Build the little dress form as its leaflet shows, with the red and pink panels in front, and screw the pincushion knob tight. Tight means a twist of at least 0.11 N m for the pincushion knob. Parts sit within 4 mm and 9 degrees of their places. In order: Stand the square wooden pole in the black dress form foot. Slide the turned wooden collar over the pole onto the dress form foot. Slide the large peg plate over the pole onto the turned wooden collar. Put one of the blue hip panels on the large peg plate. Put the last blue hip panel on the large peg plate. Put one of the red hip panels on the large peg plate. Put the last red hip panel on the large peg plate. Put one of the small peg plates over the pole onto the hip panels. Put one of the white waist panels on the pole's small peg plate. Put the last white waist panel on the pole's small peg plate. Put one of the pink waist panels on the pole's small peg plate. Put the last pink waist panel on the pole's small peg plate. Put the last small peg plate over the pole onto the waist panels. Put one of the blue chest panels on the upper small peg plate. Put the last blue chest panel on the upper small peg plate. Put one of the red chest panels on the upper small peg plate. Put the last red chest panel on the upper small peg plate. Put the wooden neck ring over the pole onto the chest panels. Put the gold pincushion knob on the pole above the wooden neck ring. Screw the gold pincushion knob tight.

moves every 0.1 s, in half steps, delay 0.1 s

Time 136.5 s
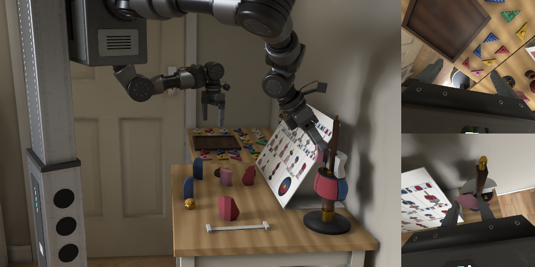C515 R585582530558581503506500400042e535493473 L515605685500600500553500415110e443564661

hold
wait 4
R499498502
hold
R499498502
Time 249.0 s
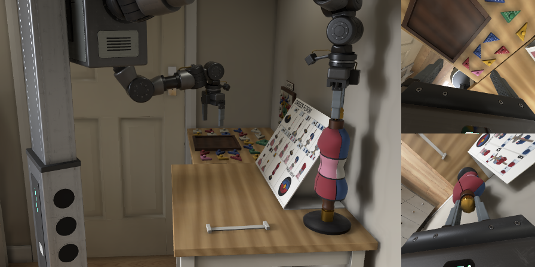C515 R592560523500600500546500589030e545470490 L515605685500600500553500415110e443565661

hold
hold
R500500500500524500500
R500500500500552500500
R500500500500580500500
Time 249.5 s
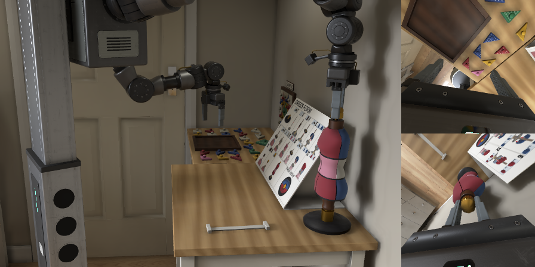C515 R592560523500600500550500586030e545470490 L515605685500600500553500415110e443565661

R500500500500598500500
R500500500500608500500
R500500500500610500500
R500500500500610500500
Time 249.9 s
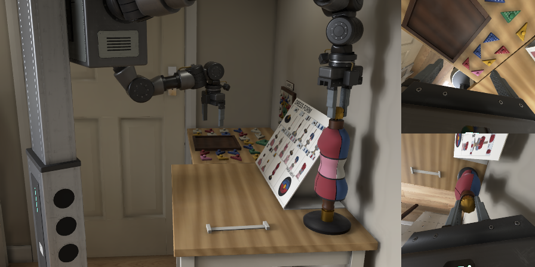C515 R592560523500600500592500539030e545473489 L515605685500600500553500415110e443565661

R500500500500612500500e499504497
R497500501502610501500
R499500502502610501500
R500500500500612500500e501498503
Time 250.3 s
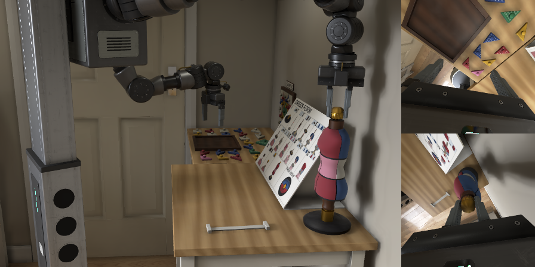C515 R592560523501600500589500455030e545475488 L515605685500600500553500415110e443565661

R500500500501612503500
R497500501502612501500
R497500501500610500500e499502497
R499500502500610500500e501494503
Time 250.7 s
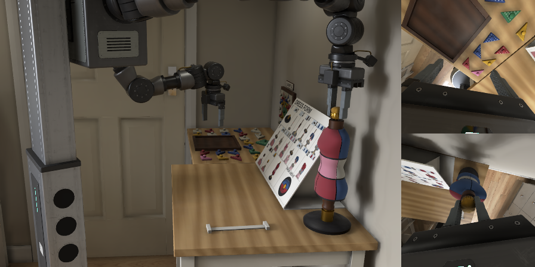C515 R592560523501600500531500405030e545475488 L515605685500600500553500415110e443565661

R500500500502608501500
R500500500502592501500
R500500500502570501500e500502500
R499500502500540500500
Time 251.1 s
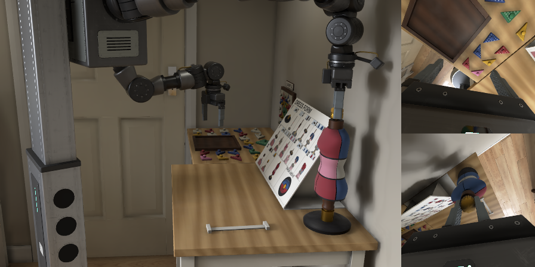C515 R592560523500600500470500405030e545476488 L515605685500600500553500415110e443565661

R499500502500516500500
hold
hold
R498500499502500501515
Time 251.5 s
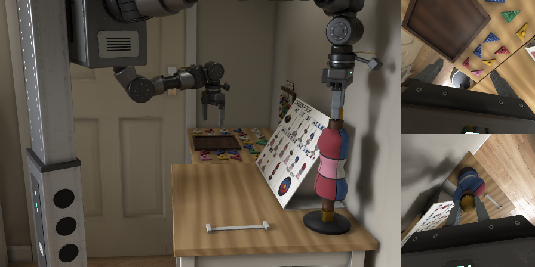C515 R592560523500600500453500412030e545475489 L515605685500600500553500415110e443565661

R498500499502500501510
hold
hold
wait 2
R499500502500476500500
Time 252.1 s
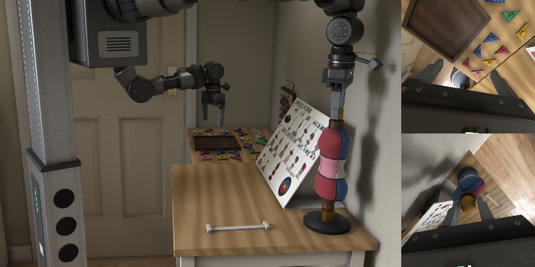C515 R592560523500600500453500412040e545475488 L515605685500600500553500415110e443565661

R500500500500450500500
R500498500500420500500
R500498500498402499500
R499498502499390497500e499486502
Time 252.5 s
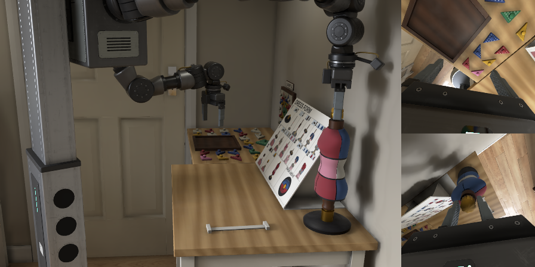C515 R592561523500600500482500402040e545475489 L515605685500600500553500415110e443565661

R499500502500388500500
R500500500500390500500
R500500500500392500500
R500500500500390500500e500486504
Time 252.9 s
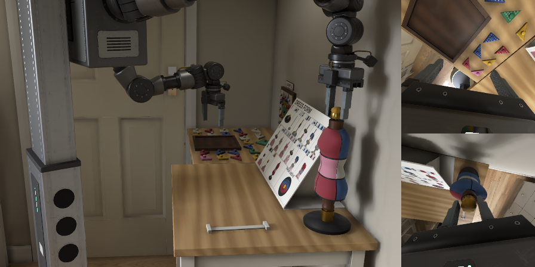C515 R592560523500600500556500417040e545473489 L515605685500600500553500415110e443565661

R498500499500390500500
R500498500500390500500
R498498499500388500500
R500498500501390498500
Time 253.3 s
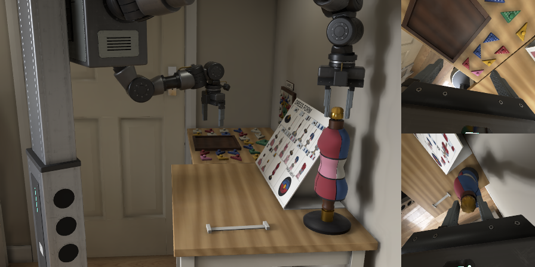C515 R592561523500600500598500479040e545471490 L515605685500600500553500415110e443565661

R500500500501390498500
R500500500500388500500
R499500502498392499500e502506501
R499500502498410499500
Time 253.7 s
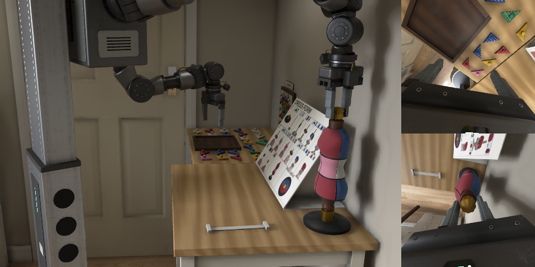C515 R592560523500600501584500554040e545470490 L515605685500600500553500415110e443565661

R498500499500430500500
R500498500500460500500
hold
R500500500500498500500
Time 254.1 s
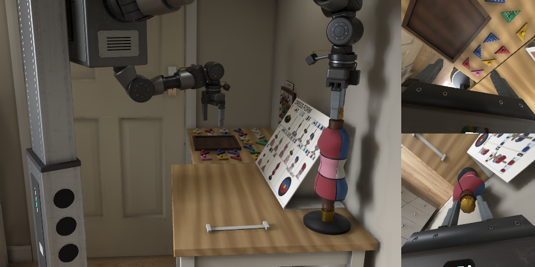C515 R592560523500600500548500588040e545470490 L515605685500600500553500415110e443565661

hold
hold
R500500500500500500487
hold
hold
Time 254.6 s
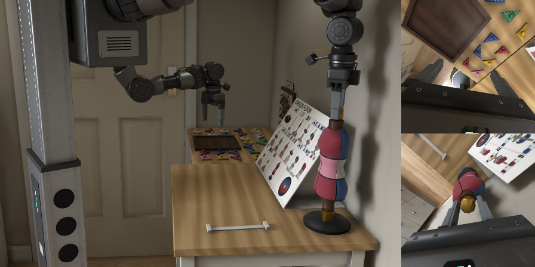C515 R592561523500600500547500588036e545470490 L515605685500600500553500415110e443565661

hold
hold
R500498500500500500496
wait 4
R497498501
R497496501
hold
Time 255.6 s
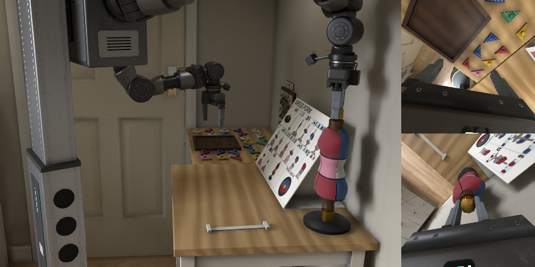C515 R592561523500600500547500588030e545470490 L515605685500600500553500415110e443565661

hold
R499496502500524500500
R499496502500552500500
R499496502500580500500
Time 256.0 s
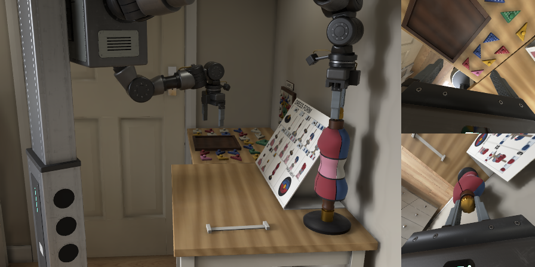C515 R592561523500600500556500583030e545471490 L515605685500600500553500415110e443565661

R498496499500598500500
R498496499500608500500e498506495
R497496501500610500500
R497498501500610500500
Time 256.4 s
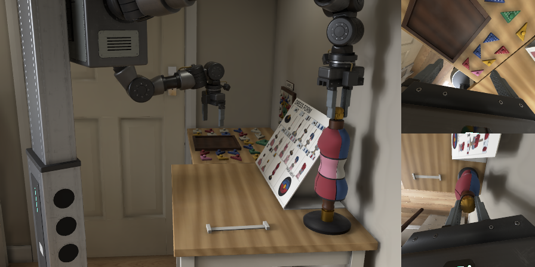C515 R592561523500600500596500529030e545473489 L516605685500600500553500415110e443565661

R497498501500612500500
R500498500500612500500e499506497
R500498500500610500500
R499496502500610500500
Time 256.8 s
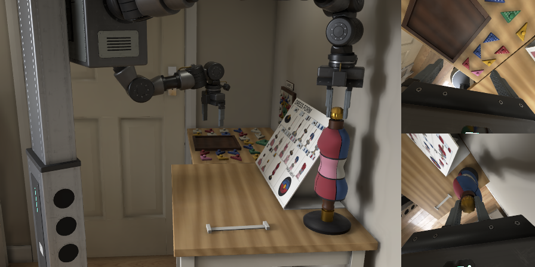C515 R592561523500600500589500454030e545475488 L515605685500600500553500415110e443565661

R497498501500612500500e500498500
R497498501502612501500
R497498501502610501500e500498500
R497498501502612501500
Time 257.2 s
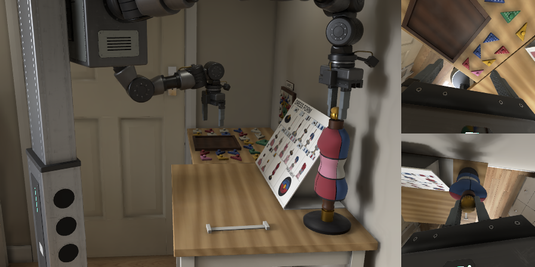C515 R592561523500600500531500405030e545475488 L515605685500600500553500415110e443565661

R499498502502608501500
R499498502502590501500
R499498502500570500500
R498496499500540500500
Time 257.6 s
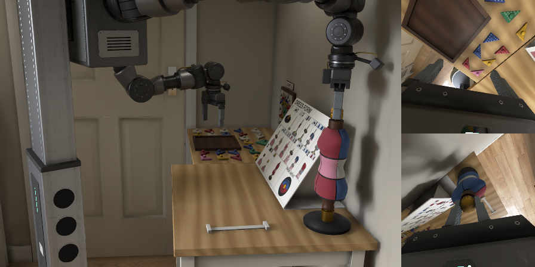C515 R592561523500600500464500407030e545477488 L515605685500600500553500415110e443565661

hold
hold
R499496502500500500500
hold
R499496502500500500515
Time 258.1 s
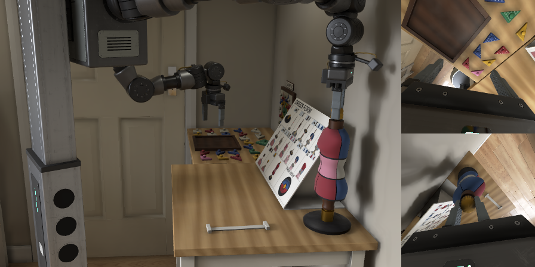C515 R592561523500600500453500412030e545477488 L515605685500600500553500415110e443565661

R497496501500500500510
hold
hold
R498500499
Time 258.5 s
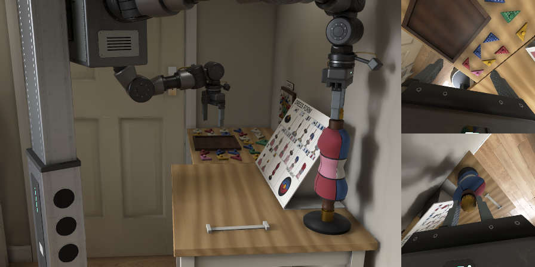C515 R592560523500600500453500412040e545477488 L515605685500600500553500415110e443565661

hold
hold
hold
hold
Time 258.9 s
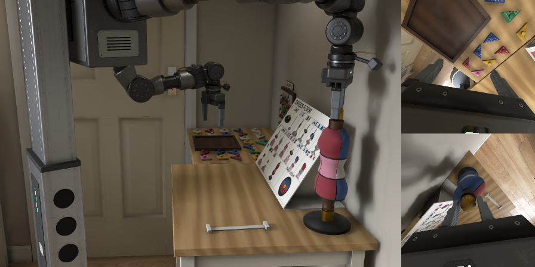C515 R592560523500600500453500412040e545477488 L515605685500600500553500415110e443565661

R500500500500476500500
R500500500500450500500e498490499
R500500500500422500500
R500498500500402500500
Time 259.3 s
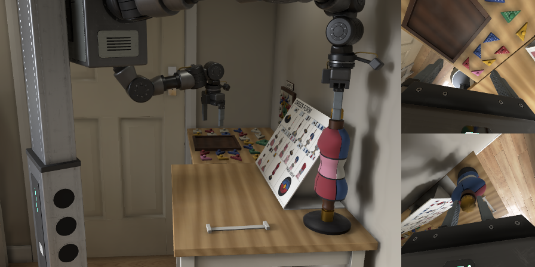C515 R592561523500600500482500402040e545476488 L515605685500600500553500415110e443565661

R499498502500392500500
R499498502500390500500e499486502
R499500502500390500500
R500500500500388500500
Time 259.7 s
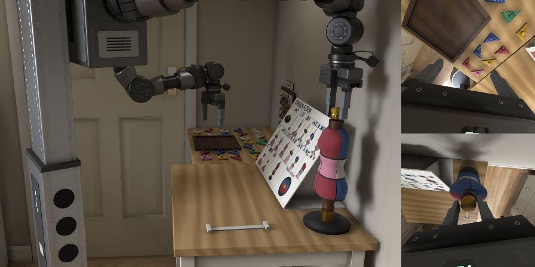C515 R592560523500600500555500416040e545474489 L515605685500600500553500415110e443565661

R498500499500388500500
R500498500500390500500e499488502
R500498500501390498500
R500498500501390498500
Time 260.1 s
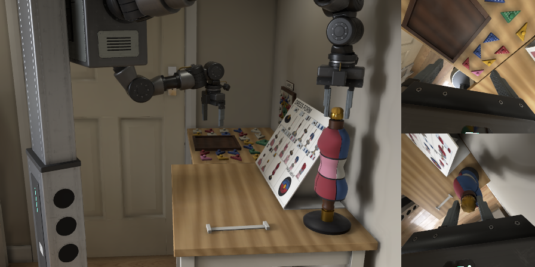C515 R592560523500600500595500470040e545473489 L515605685500600500553500415110e443565661

R500500500500388500500e500488504
R500500500498388499500
R500500500498390499500
R499500502500394500500
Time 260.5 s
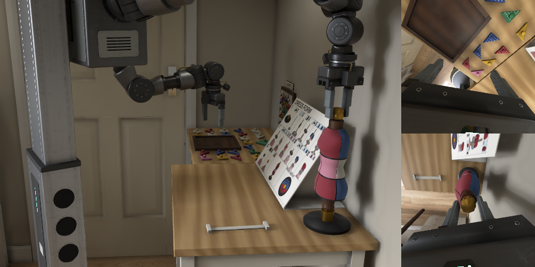C515 R592560523500600500589500546040e545471490 L515605685500600500553500415110e443565661

R499498502500410500500
R500498500500430500500
R498500499500460500500
R500500500
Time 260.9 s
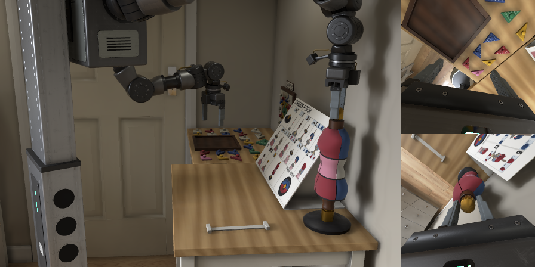C515 R592560523500600500549500587040e545469490 L515605685500600500553500415110e443565661

hold
hold
hold
R498500499500500500487
hold
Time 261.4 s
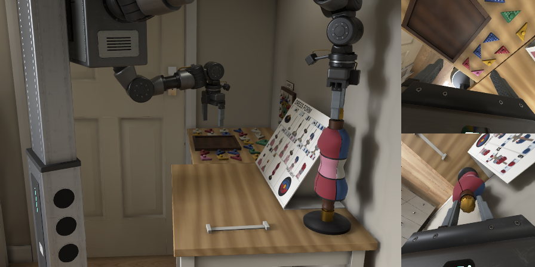C515 R592560523500600500547500588037e545469490 L515605685500600500553500415110e443565661

hold
hold
hold
R499498502500500500496
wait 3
R500498500501524498500
R500498500501552498500
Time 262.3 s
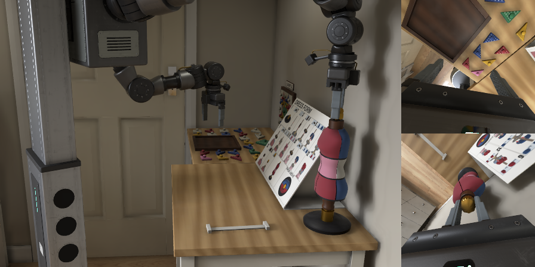C515 R592560523500600500548500588030e545470490 L515605685500600500553500415110e443565661

R500500500500580500500
R500500500500598500500
R500500500500608500500
R500500500500610500500
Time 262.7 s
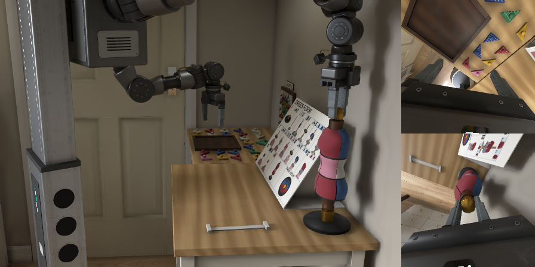C515 R592560523500600500583500555030e545472490 L515605685500600500553500415110e443565661

R500500500500610500500
R498500499500610500500e499506497
R497500501500610500500
R497500501500610500500
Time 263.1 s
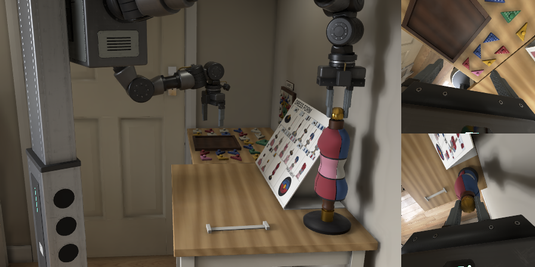C515 R592561523500600500598500481030e545474489 L515605685500600500553500415110e443565661

R500500500500610500500
R500500500502610501500e500498500
R500500500502612501500
R497500501500610500500e501496503
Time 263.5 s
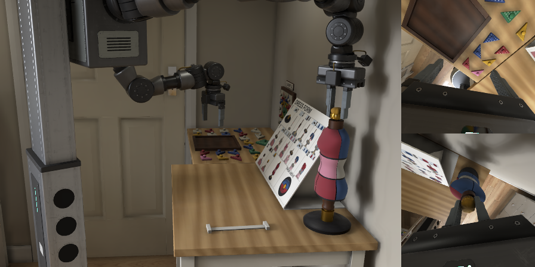C515 R592561523500600500549500413030e545475488 L515605685500600500553500415110e443565661

R497500501500610500500
R499500502502606501500
R500500500502592501500
R500500500502570501500
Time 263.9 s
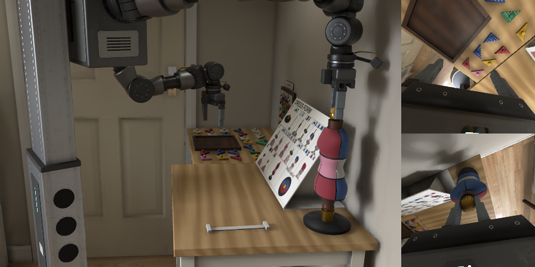C515 R592561523500600500476500403030e545476488 L515605685500600500553500415110e443565661

R500500500502538501500
R499500502500516500500
hold
R500500500500500500500
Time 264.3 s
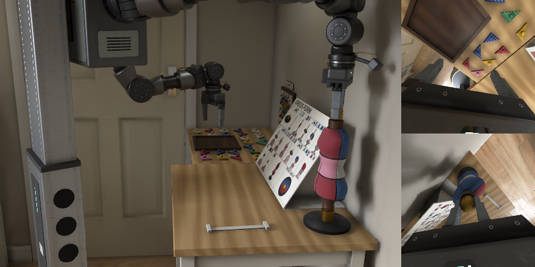C515 R592561523500600500454500411030e545477488 L515605685500600500553500415110e443565661

hold
hold
R498500499500500500514
R497500501500500500510
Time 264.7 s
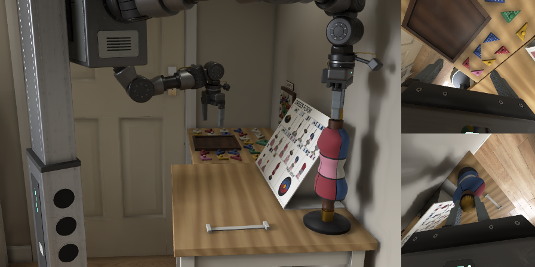C515 R592561523500600500453500411030e545477488 L515605685500600500553500415110e443565661

hold
R500498500
hold
hold
hold
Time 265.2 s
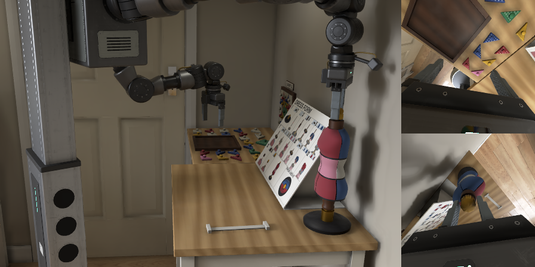C515 R592560523500600500453500411040e545477488 L515605685500600500553500415110e443565661

R500500500500476500500
R499500502500448500500e498490499
R499500502500420500500
R499498502500402500500
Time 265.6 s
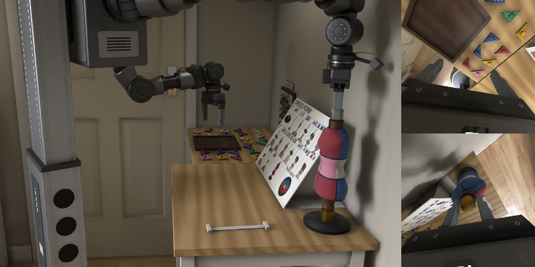C515 R592561523500600500475500403040e545476488 L515605685500600500553500415110e443565661

R500500500500392500500
R500500500500388500500e498488499
R500500500500388500500
R500498500500390500500
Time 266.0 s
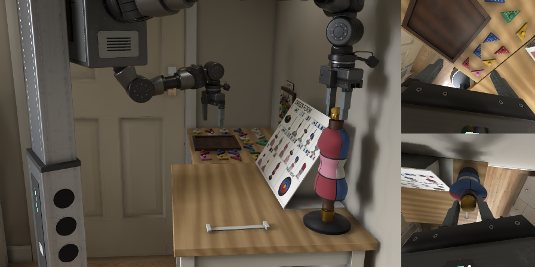C515 R592561523500600500548500412040e545475489 L515605685500600500553500415110e443565661

R497500501500390500500e500486504
R499500502500388500500
R500498500500388500500
R500498500501390498500
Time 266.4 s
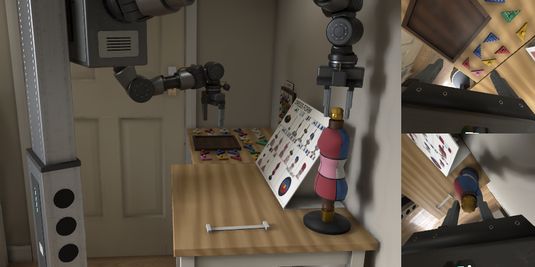C515 R592561523500600500596500471040e545472489 L515605685500600500553500415110e443565661

R500500500501390498500
R498500499500390500500
R500500500500390500500
R502498501501394498500
